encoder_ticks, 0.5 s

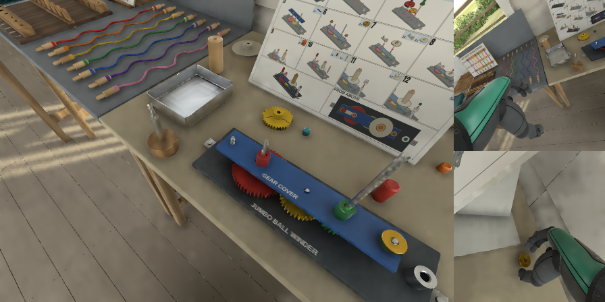R joints 101 88 -85 87 94 -51 -7, 566 -523 25, 0 0 -100, 100 8 0, 43, tips 15 18 124, 24 76 125, 6 76 126, -10 40 66, -22 39 60. L joints 123 89 -58 94 111 -103 -9, 421 443 304, -5 -8 -100, -90 44 1, 70, tips 15 -4 124, 24 -89 125, 6 -89 125, -10 -40 66, -22 -39 59. Torso joints 115. Base. Head 0 34. Camera 219 0 355, 61 0 -79, 0 -100 0
3193,3050,1084,3041,3116,1464,1969,43,15,18,124,24,76,125,6,76,126,-10,40,66,-22,39,60,3449,3066,1388,3114,3306,876,1943,70,15,-4,124,24,-89,125,6,-89,125,-10,-40,66,-22,-39,59,115,0,0,2048,2048,2440

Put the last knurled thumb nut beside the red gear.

3183,3050,1079,3040,3119,1479,1966,40,15,21,124,24,73,125,6,73,126,-10,40,65,-21,39,60,3449,3066,1388,3114,3306,876,1943,70,15,-4,124,24,-89,125,6,-90,125,-10,-40,66,-21,-40,59,115,0,0,2048,2048,2440
